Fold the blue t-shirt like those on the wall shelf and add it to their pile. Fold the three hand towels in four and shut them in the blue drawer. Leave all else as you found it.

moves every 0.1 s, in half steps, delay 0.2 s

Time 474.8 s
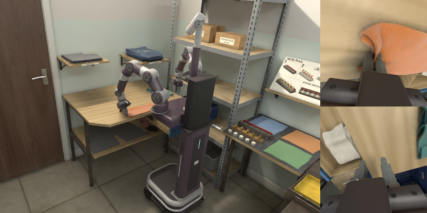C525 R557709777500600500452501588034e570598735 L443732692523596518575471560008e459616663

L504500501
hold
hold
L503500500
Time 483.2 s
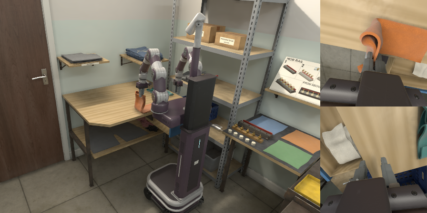C525 R557709777500600500452501588034e570598735 L474698716492600494578510562007e497594671

L555522540494500508500
L554530538494500508500
L552536537495500507500
L549540535495500507500
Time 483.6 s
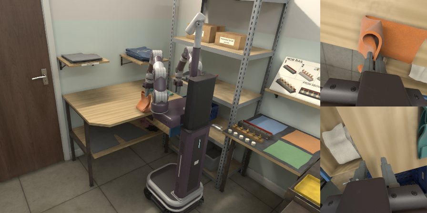C525 R557709778500600500452501588034e570598735 L486703725486598489577518561007e503599680

L547546534497502505500
L546548533497502505500
L542550530498500503500
L536552526498500503500
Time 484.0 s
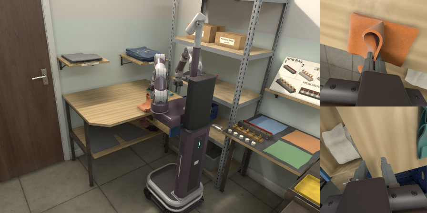C525 R557709778500600500452501588034e570598735 L496712733482597485577524560007e510609690

L531552522
L524548517
L518536513
L511524505
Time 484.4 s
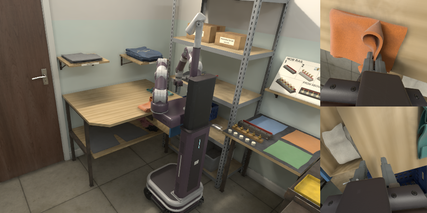C525 R557709778500600500452501588034e570598735 L503723739480597483576526559007e514619697

L506514502
hold
hold
hold
